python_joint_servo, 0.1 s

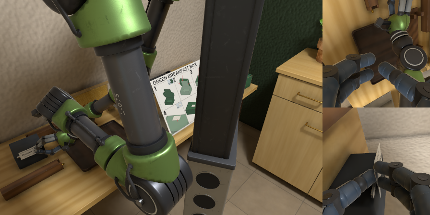R joints -13 13 41 48 -25 -66, 600 0 79, 74 65 -18, 15 10 98, 0, tips 0 -7 144, 12 6 146, -12 7 146. L joints -22 -24 127 36 -48 141, 385 19 284, 25 -31 -92, 58 -71 40, 4, tips 0 11 145, 12 -10 146, -12 -10 147. Torso joints 838. Base. Camera -120 542 794, 24 -79 -56, -96 -29 0
right.servo_j([-0.227, 0.224, 0.709, 0.832, -0.433, -1.159])
right.gripper.move(0.000)
right.move_thumb(0.000, -0.007, 0.144)
right.move_index(0.012, 0.006, 0.146)
right.move_middle(-0.012, 0.007, 0.146)
left.servo_j([-0.380, -0.426, 2.216, 0.625, -0.835, 2.457])
left.gripper.move(0.004)
left.move_thumb(0.000, 0.011, 0.145)
left.move_index(0.012, -0.010, 0.146)
left.move_middle(-0.012, -0.010, 0.147)
torso.move(0.838)
base.move(0.000, 0.000, 0.000)

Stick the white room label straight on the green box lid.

right.servo_j([-0.220, 0.220, 0.744, 0.797, -0.487, -1.102])
right.move_thumb(0.000, 0.002, 0.141)
right.move_index(0.012, 0.001, 0.143)
right.move_middle(-0.012, -0.001, 0.143)
